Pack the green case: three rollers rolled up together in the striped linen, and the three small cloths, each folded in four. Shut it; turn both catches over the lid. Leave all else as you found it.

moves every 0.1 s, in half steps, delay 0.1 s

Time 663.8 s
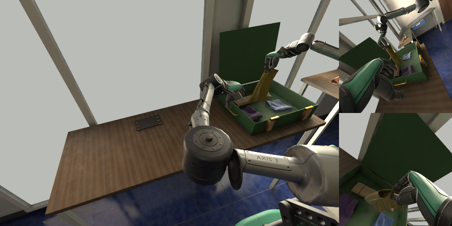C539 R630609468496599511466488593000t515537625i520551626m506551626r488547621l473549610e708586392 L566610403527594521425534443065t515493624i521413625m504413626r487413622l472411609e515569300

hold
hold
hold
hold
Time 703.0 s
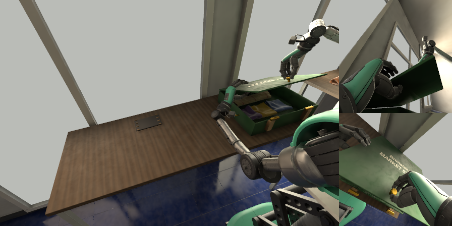C539 R642604437513591461472541587015t516535624i522565626m504564625r488559622l472561609e716578401 L593617441594494535522586455041t515480624i521424626m504424625r488424622l472421609e572637335

L487502495
L490500497
L492500498
hold
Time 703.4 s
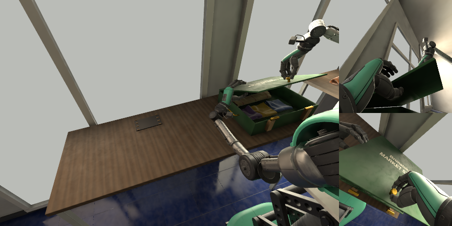C539 R642604437513591461472541587015t516535624i522565626m504564625r488559622l472561609e716578401 L590617440594494535522586455045t515483625i521423626m504423625r488423622l472421609e571637335

hold
hold
L490500494
L478498490
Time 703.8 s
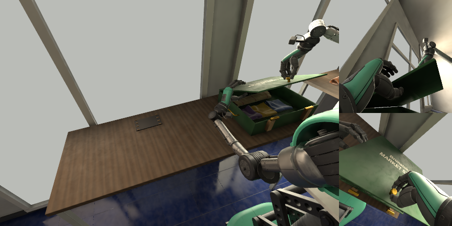C539 R642604437513591461472541587015t516535624i522565626m504564625r488559622l472561609e716578401 L589617440594494535522586455045t515483625i521423626m504423625r488423622l472421609e570637334

L461498484
L454498480
L448500477
L448498477502500501500
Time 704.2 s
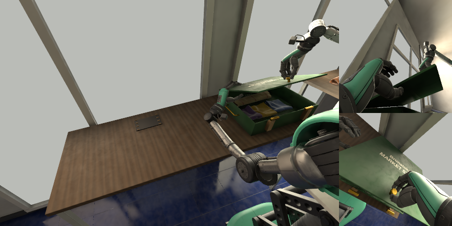C539 R642604437513591461472541587015t516535624i522565626m504564625r488559622l472561609e716578401 L581617436594494535522586455045t515483625i521423626m504423625r488423622l472421609e567637332

L453500473502500508500
L462502466501500514500e462502474
L476504465501500522500e463504467
L489504466502502524500
